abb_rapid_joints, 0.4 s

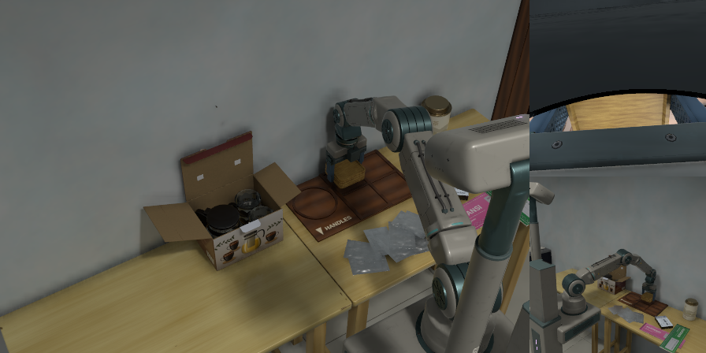R joints 17 66 6 62 -8 52 -11, 707 -159 793, 1 0 -100, 2 -100 0, 90. Torso joints 527. Base. Camera -489 733 2214, 64 -33 -70, -49 -87 -3
MoveAbsJ [17.0,66.0,6.4,61.5,-7.5,52.1,-10.7], vmax, fine, tool0;
g_MoveTo 89.8;
Set_torso [527.0];
Set_base [0.0,0.0,0.0];

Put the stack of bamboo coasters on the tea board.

MoveAbsJ [17.0,67.0,6.5,60.4,-7.6,52.7,-11.3], vmax, fine, tool0;
g_MoveTo 79.8;
Set_base [-0.1,0.0,0.0];
